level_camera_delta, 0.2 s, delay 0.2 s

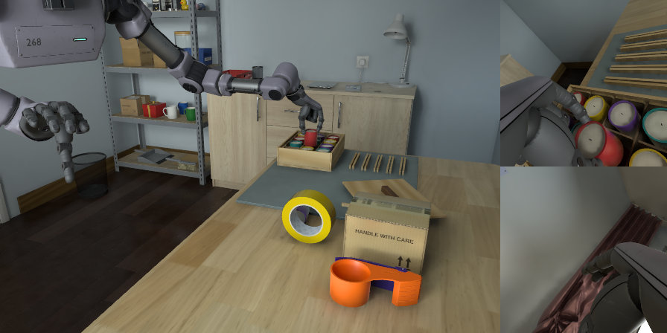R -293 200 623, 49 53 -69, 40 -84 -36, 96, tips 15 -12 123, 26 105 124, 5 106 125, -16 106 122, -40 102 103. L 210 375 1389, 0 100 -1, -86 -1 -51, 25, tips 15 -18 124, 23 -73 125, 5 -45 63, -12 -43 56, -28 -40 51. Base. Camera 496, -1 35 94, 100 2 0

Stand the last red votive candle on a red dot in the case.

R500500500 L500540500500500500485t503481496i498519495m500500500r500500500l500500500 B500500500
